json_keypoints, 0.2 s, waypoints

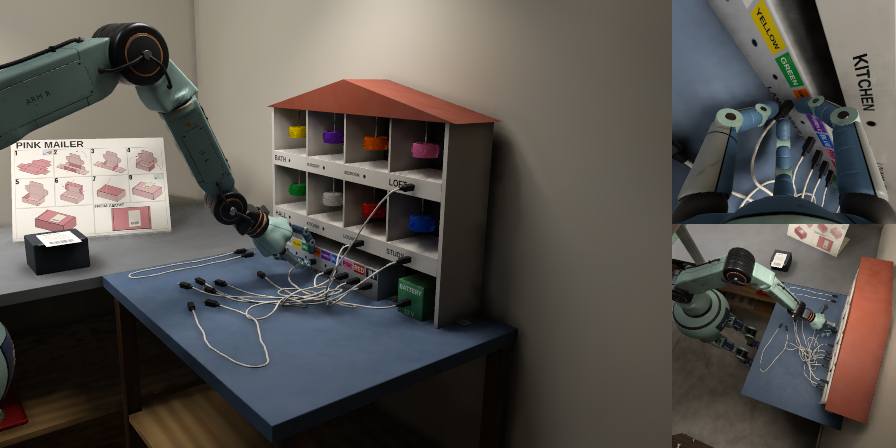R 706 117 44, 79 2 -62, 33 -86 40, 20, tips 0 -16 147, 21 12 147, -13 6 145. Base. Camera -17 -975 454, 58 78 -24, 80 -59 1
{"arm": {"points": [611.5, 114.7, 118.7, 699.0, 134.3, 36.5, 712.4, 99.9, 52.4], "thumb": [0.0, -16.0, 147.0], "index": [20.8, 11.6, 147.3], "middle": [-13.0, 6.4, 144.8]}, "base": [0.0, 0.0, 0.000]}

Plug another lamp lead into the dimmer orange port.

{"arm": {"points": [592.4, 106.5, 121.6, 681.5, 132.6, 43.2, 696.1, 102.1, 58.4], "thumb": [0.0, -17.5, 147.0], "index": [17.1, 9.4, 146.7], "middle": [-11.5, 5.0, 143.9]}, "base": [-0.2, 0.0, 0.000]}
